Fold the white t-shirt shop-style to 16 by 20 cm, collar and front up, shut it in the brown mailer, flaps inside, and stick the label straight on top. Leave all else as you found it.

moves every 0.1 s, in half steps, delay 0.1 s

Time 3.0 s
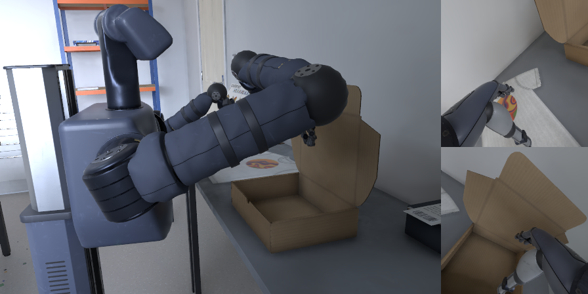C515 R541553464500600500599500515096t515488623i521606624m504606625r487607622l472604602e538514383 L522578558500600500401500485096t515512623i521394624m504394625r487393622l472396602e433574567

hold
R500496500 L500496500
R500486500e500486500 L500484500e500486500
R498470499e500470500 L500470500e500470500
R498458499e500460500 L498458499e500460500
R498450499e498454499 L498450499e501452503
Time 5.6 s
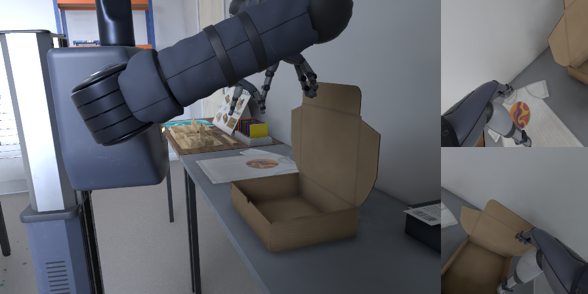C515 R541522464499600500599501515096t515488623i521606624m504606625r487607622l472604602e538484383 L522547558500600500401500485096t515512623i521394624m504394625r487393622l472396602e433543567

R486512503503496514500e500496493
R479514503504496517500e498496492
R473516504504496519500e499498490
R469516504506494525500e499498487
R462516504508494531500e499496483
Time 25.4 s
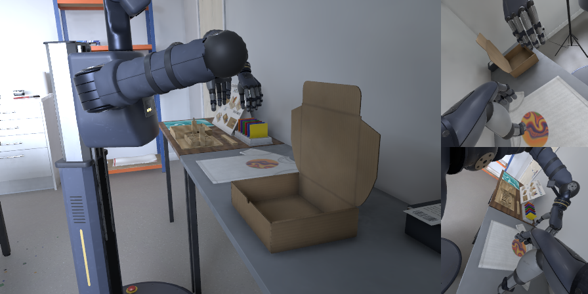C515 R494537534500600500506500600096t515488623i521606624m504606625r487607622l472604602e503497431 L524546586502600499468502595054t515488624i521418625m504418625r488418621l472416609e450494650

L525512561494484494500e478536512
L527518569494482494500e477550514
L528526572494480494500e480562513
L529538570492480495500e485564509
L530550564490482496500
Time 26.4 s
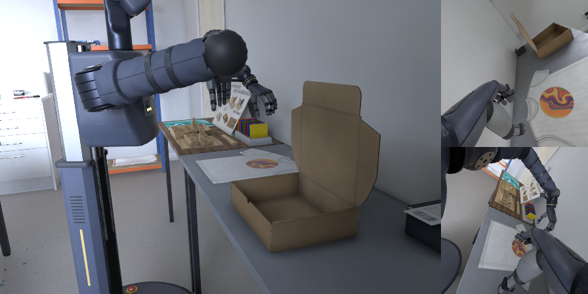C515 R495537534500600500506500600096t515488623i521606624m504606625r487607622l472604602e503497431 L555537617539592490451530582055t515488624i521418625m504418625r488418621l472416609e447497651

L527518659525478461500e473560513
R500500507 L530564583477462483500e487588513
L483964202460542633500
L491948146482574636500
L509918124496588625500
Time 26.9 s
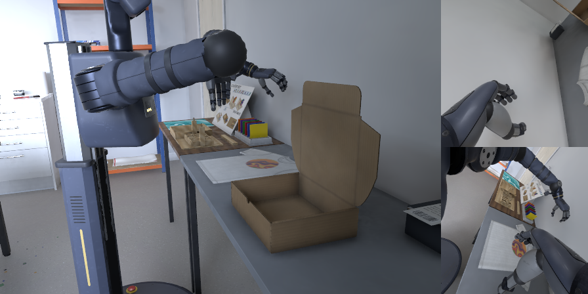C515 R495537535500600500506500600096t515488623i521606624m504606625r487607622l472604602e503497431 L562543637551586498440537571055t515488624i521418625m504418625r488418621l472416609e447503652

L532888115499586610500
L544846121497582595500
Re501488498 L548786152495576575500
Re504482498 L536712212492564554500
Re508490498 L531612313493546529500
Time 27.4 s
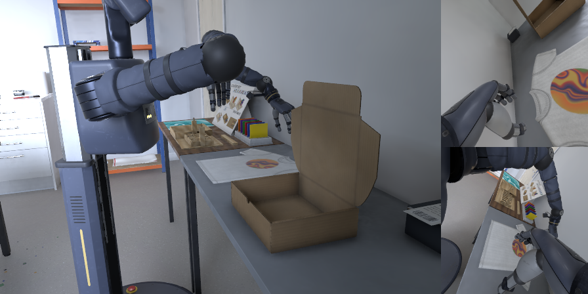C515 R495537534500600500506500600096t515488623i521606624m504606625r487607622l472604602e502498431 L566587592507600502456501590055t515488624i521418625m504418625r488418621l472416609e494500625

Re510498499 L534530427492526509500
Re510498499 L534504477490520505500
Re510496499 L535514475
Re510496499
Re510496499
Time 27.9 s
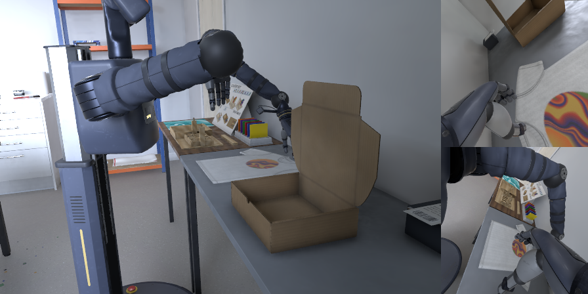C515 R494537534500600500506500600096t515488623i521606624m504606625r487607622l472604602e502498431 L567593578504600507465495594055t515488624i521418625m504418625r488418621l472416609e498499619

Re510496499
Re510496499
Re510496499
Re510496499 L531518482485516509500
Re510496499
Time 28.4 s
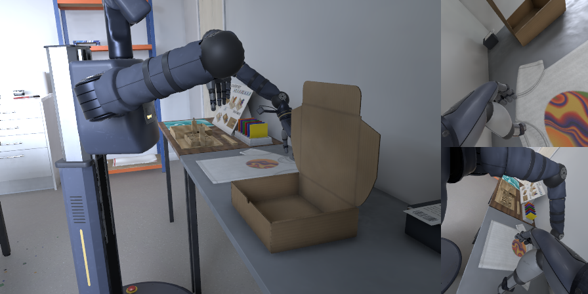C515 R494537534500600500506500600096t515488623i521606624m504606625r487607622l472604602e502498430 L567593578504600507465495594055t515488624i521418625m504418625r488418621l472416609e498499619

Re510496499 L530516479
Re510496499
Re510496499
Re510496499
Rt500501501i500499501m500498500r500498500l500499501 L500500500500500500500
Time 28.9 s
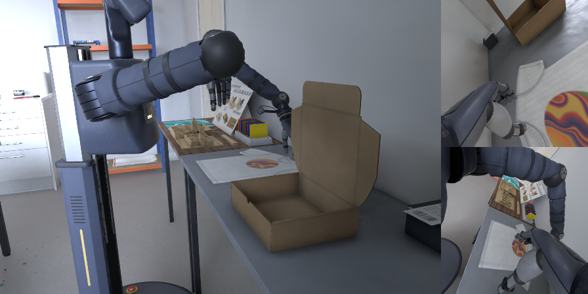C515 R494537534500600500506500600096t515488623i521606624m504606625r487607622l472604602e502498430 L567593578504600507465495594055t515488624i521418625m504418625r488418621l472416609e498499619

R498512503500498500500t500504501i500498501m500499500
R496530510500496500500i500497501m500499500
R498550515500492500500t500505501i500496501m500499500r500496500l500497501
R497566519500488500500t500511502i500493501m500497500r500493500l500495503
R496572521500488500500t500504500i500496500m500495500r500496500l500499501
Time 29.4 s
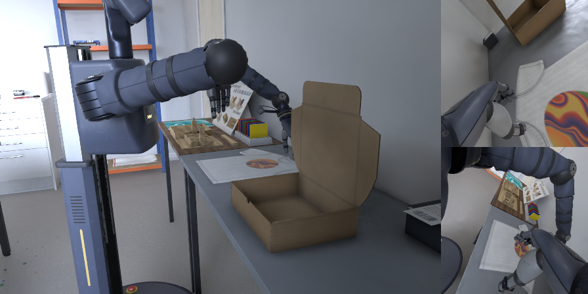C515 R494547537500600500500500600091t515496625i521599626m504604625r488601622l472600604e504504434 L567593578504600507465495594055t515488624i521418625m504418625r488418621l472416609e498499619

R495574523500488500500t500502500i500497500m500495500r500496500l500499500e514538523
R495574523500488500500t500501499i500497499m500495500r500495500l501497501
R495574523500488500500t500504500i500496500m500495500l500495502
R495574523501488498500t500504500i500496500m500495500r500495500l500496502
R495572523501488498500t500505500i500495500m500494500r500495500l499497501
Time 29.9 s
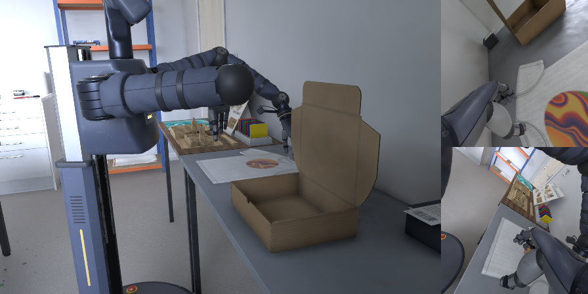C515 R492568543500600500488500599078t515501625i521593626m504595625r488594622l473592608e508516441 L567593578504600507465495594055t515488624i521418625m504418625r488418621l472416609e498499619

R496572521500488500500m500495500r500495500l500497501
R496574521500488500500t500504500i500496500m500494500r500495500l500496501e502542527
R495574523500488500500t500504500i500495500m500495500r500495500l500495501e502542527
R495572523500488500500t500504500i500495500m500495500r500495500l500495500e501544529
R495562518501488498500t500504500i500495500m500495500r500495500e498540525
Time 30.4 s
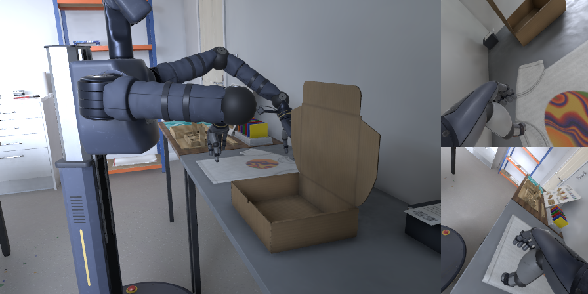C515 R491588550500600500476500597063t515507625i521585625m504587625r488585622l473585610e509529449 L567593578504600507465495594055t515488624i521418625m504418625r488418621l472416609e498499619

R498548515501492498500t500504500i500496500m500495500e498532518
R499528509502496501500i500498500m500499500e498518511
R499510502t500515499i500492500m500496500e498506503
Rt500502500i500499500m500499500
Rm500499500
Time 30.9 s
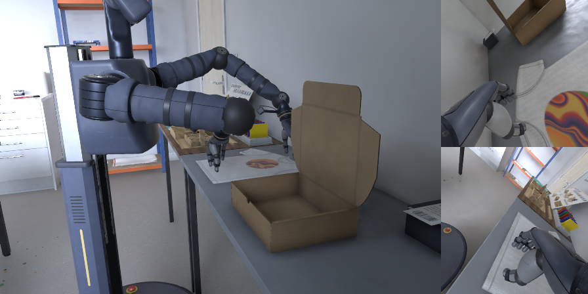C515 R491595552500600500472500596046t515518624i521578625m504581625r488582622l473584609e508533452 L567593578504600507465495594055t515488624i521418625m504418625r488418621l472416609e498499619

Ri500504500
Rt500497500 L490492505
L476484511499498502500e476492527
L461474520e459490545
L447468528497496501500e444488554
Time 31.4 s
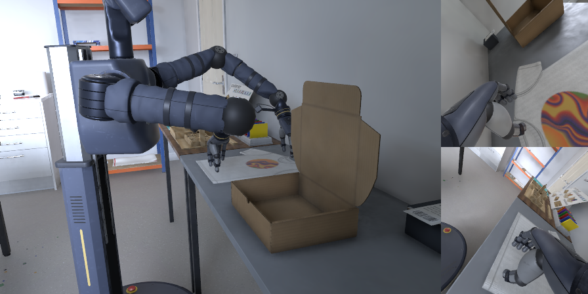C515 R491595552500600500472500596054t515512624i521582625m504582625r488582622l473584609e508533451 L562590581503600506465495593055t515488624i521418625m504418625r488418621l472416609e493498625

L443462530497496501500e435490558
L440462531497496501500e435488551
L443462530496496502500
L443464530498496503500
L443462530498496503500
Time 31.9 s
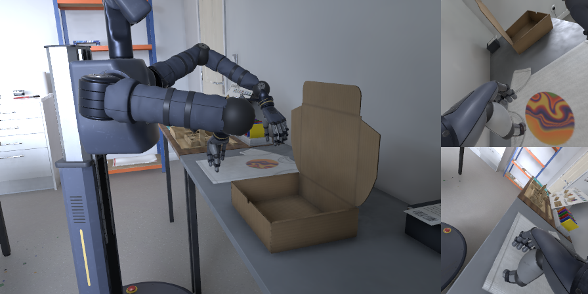C515 R491595552500600500472500596054t515512624i521582625m504582625r488582622l473584609e508533451 L546580589502600504461498592055t515488624i521418625m504418625r488418621l472416609e475494638

L440462531
L440464531499496502500
L442464532498496503500e424504530
L446464529498496503500e427510525
L450466527e429516522
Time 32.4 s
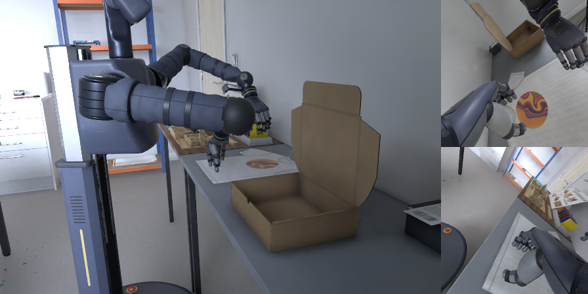C515 R491595552500600500472500596054t515512624i521582625m504582625r488582622l473584609e508533451 L530570598501600501457500590055t515488624i521418625m504418625r488418621l472416609e453495648

L453470525498498503500e438512515
L460476522498498503500
L470482517
L485490509501498503500
R500500500 L496498502
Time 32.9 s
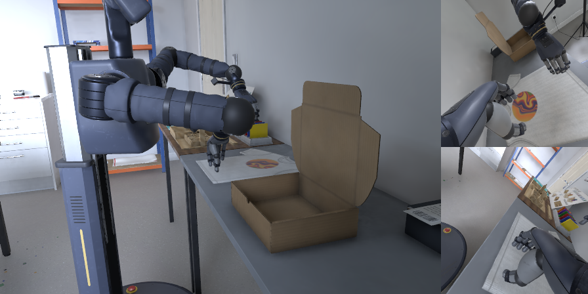C515 R491595552500600500472500596054t515512624i521582625m504582625r488582622l473584609e508533451 L521564602500600500456500590055t515488624i521418625m504418625r488418621l472416609e441496650

hold
hold
Le498512503
Le494536510
Le491552514
